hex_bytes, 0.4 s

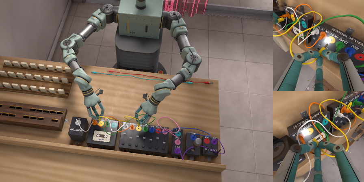R -199 1382 616, 30 77 -57, 41 -64 -65, 4, tips 0 -14 147, 9 2 144, -7 1 142. L 35 1369 585, -48 77 -42, 56 64 52, 8, tips 0 19 147, 8 -1 143, -8 -1 143. Base. Camera 1511, 1 87 50, 100 -1 0

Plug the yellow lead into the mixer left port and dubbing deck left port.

7F97F0817800800800FFF8008008008008008008008008007F7818823800800800FFF800800800800800800800800800800800800
